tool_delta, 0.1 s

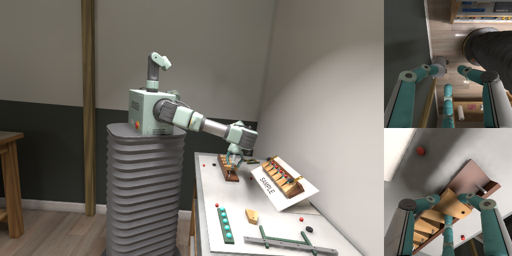R 300 476 1211, 1 100 -1, -98 1 -20, 41, tips 0 -26 145, 25 16 146, -25 16 146. L -126 349 1653, 0 100 0, 51 0 -86, 44, tips 0 30 147, 25 -15 146, -26 -15 147. Base. Camera 547, 2 21 98, 100 -9 0

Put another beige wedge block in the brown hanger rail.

R500500508500500500485t500511496i477491490m524492489 L500500500500500500501t500500499i500500500m500500500 B500500500
